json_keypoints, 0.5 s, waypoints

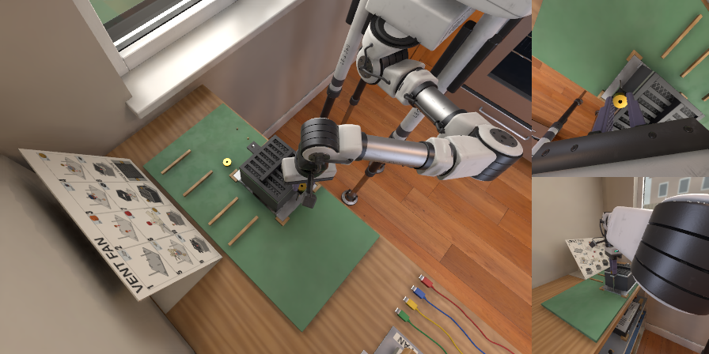R 635 82 953, -1 -1 -100, 80 -61 0, 22. Base. Camera 896 201 1625, -29 -27 -92, -71 70 2
{"arm": {"points": [636.1, 83.8, 1073.2, 618.6, 95.1, 953.1, 652.2, 69.5, 953.3]}, "base": [0.0, 0.0, 0.000]}

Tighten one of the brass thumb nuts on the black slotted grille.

{"arm": {"points": [636.0, 84.0, 1073.1, 637.5, 93.1, 953.0, 634.4, 73.0, 953.2]}, "base": [0.1, 0.0, 0.000]}
